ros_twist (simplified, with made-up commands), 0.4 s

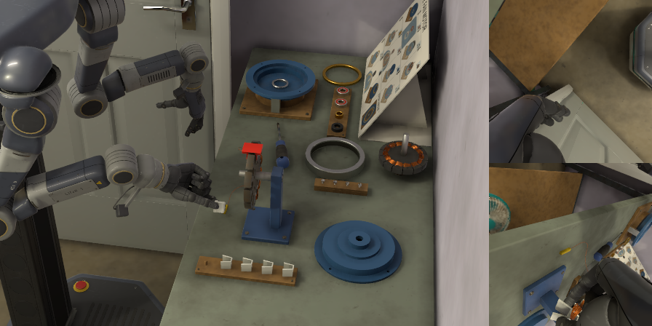R 413 -96 894, 93 -13 -35, -4 89 -45, 5, tips 15 31 124, 16 59 126, 7 44 66, -10 41 59, -22 41 53. L 188 423 743, -71 19 -68, -69 1 72, 96, tips 15 12 123, 21 -106 124, 4 -106 125, -12 -107 122, -28 -104 102. Base. Camera 719 -1451 2082, -14 78 -61, 99 17 0

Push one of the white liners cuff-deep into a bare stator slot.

right_twist: {linear: {x: 0.073, y: 0.029, z: 0.052}, angular: {x: -0.66, y: 0.00, z: 0.00}}
right_gripper: {position: 0.000}
right_thumb: {thumb_x: 0.000, thumb_y: 0.000, thumb_z: 0.000}
right_index: {index_x: 0.000, index_y: 0.000, index_z: 0.000}
right_middle: {middle_x: 0.000, middle_y: 0.000, middle_z: 0.000}
right_ring: {ring_x: 0.000, ring_y: 0.000, ring_z: 0.000}
right_little: {little_x: 0.000, little_y: 0.000, little_z: 0.000}
left_twist: {linear: {x: 0.001, y: 0.001, z: -0.001}, angular: {x: 0.00, y: 0.00, z: 0.00}}
left_gripper: {position: 0.096}
left_thumb: {thumb_x: 0.000, thumb_y: 0.000, thumb_z: 0.000}
left_index: {index_x: 0.000, index_y: 0.000, index_z: 0.000}
left_middle: {middle_x: 0.000, middle_y: 0.000, middle_z: 0.000}
left_ring: {ring_x: 0.000, ring_y: 0.000, ring_z: 0.000}
left_little: {little_x: 0.000, little_y: 0.000, little_z: 0.000}
cmd_vel: {linear: {x: 0.000, y: 0.000}, angular: {z: 0.000}}
